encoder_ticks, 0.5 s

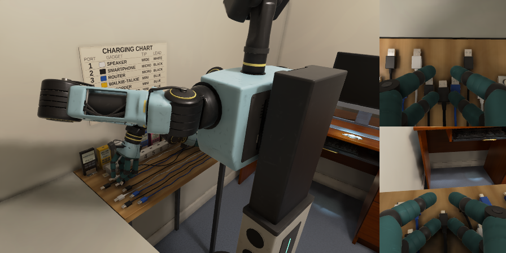R joints 87 -8 -139 76 88 -106 -99, 417 -176 29, 7 -90 -42, -100 -7 -1, 13, tips 19 -15 131, 19 15 131, -19 14 130, -19 -10 129. L joints 99 53 -125 125 74 -89 -97, 346 282 52, -6 42 -90, 99 14 0, 17, tips 19 17 131, 19 -16 131, -19 -12 130, -19 15 131. Torso joints 691. Base. Camera -322 557 579, 68 -60 -42, -65 -76 5
3037,1955,467,2914,3047,839,924,13,19,-15,131,19,15,131,-19,14,130,-19,-10,129,3169,2648,625,3472,2886,1034,943,17,19,17,131,19,-16,131,-19,-12,130,-19,15,131,691,0,0,2048

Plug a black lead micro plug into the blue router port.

3132,2058,551,3043,3087,867,1067,14,19,-14,131,19,14,131,-23,4,126,-17,0,126,3169,2650,625,3472,2887,1035,941,17,19,16,131,19,-16,131,-19,0,125,-19,2,126,692,0,0,2048
